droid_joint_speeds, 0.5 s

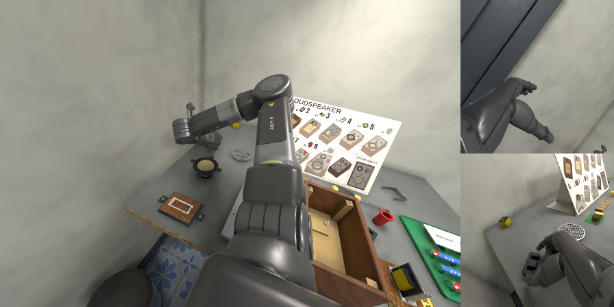R joints -20 113 2 107 -119 96 15, 364 -638 34, 36 -61 -71, -86 -50 -1, 40, tips 16 9 125, 15 85 126, 6 44 74, -10 40 65, -21 39 59. L joints 41 16 15 131 -111 73 -118, 452 150 289, 18 -98 -7, -93 -15 -34, 96, tips 15 12 123, 21 -106 124, 4 -106 125, -13 -107 122, -28 -104 102. Torso joints 201. Base. Head -68 35. Camera 95 -83 438, 23 -76 -61, -92 -37 13

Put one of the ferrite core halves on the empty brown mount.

[-0.14, 0.00, 0.05, -0.04, -0.02, -0.06, 0.05, 0.49, 0.000, 0.002, 0.000, -0.001, -0.003, 0.000, -0.002, 0.000, 0.001, 0.000, 0.000, 0.003, -0.001, 0.001, 0.000, 0.00, 0.00, 0.00, 0.00, 0.00, 0.00, 0.00, 0.00, 0.000, 0.000, 0.000, 0.000, 0.000, 0.000, 0.000, 0.000, 0.000, 0.000, 0.000, 0.000, 0.000, 0.000, 0.000, 0.000, 0.000, 0.000, 0.000, 0.00, 0.00]
